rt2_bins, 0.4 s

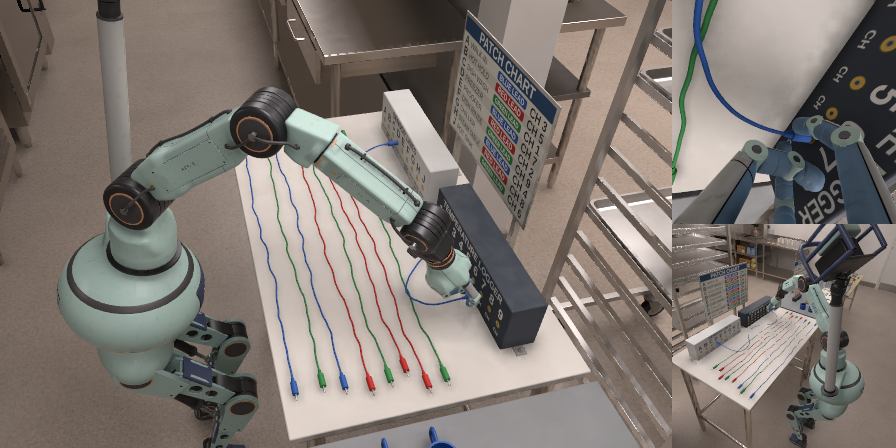R 591 -316 54, 43 0 -90, 90 0 43, 29, tips 0 28 103, 17 10 146, -17 10 147. Base. Camera 131 -1050 1037, 18 71 -68, 97 -24 0

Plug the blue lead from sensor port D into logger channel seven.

0 128 128 128 128 128 128 250 128 128 128 119 123 128 137 123 128 128 128 128
